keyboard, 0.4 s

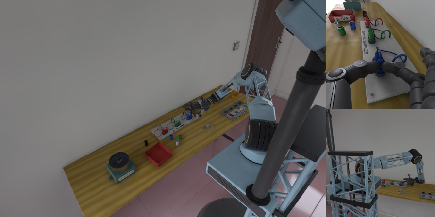R 193 1003 1290, -84 38 -38, -40 3 92, 4, tips 0 -15 158, 30 95 176, 0 12 161, -30 121 161. Base. Camera 1051, -3 59 81, 100 5 0

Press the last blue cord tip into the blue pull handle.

> r2 z3 thumb 0 -9 5 middle 0 13 6 ring 0 -3 3
